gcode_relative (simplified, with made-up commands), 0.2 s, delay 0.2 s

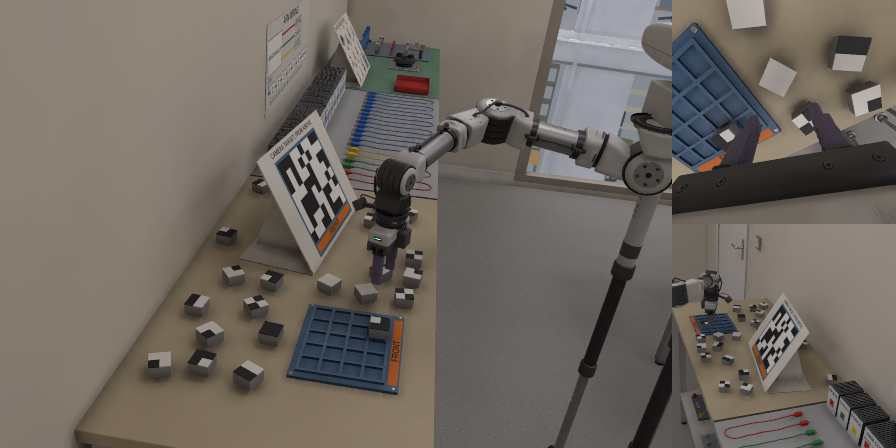R 833 131 89, 0 0 -100, -51 -86 0, 60. Base. Camera 1043 1295 818, -7 -88 -47, -100 4 7

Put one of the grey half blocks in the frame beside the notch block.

G91 G1 X-4.8 Y-32.0 Z-7.7 A-0.1 B0.0 C-5.3 S59.6
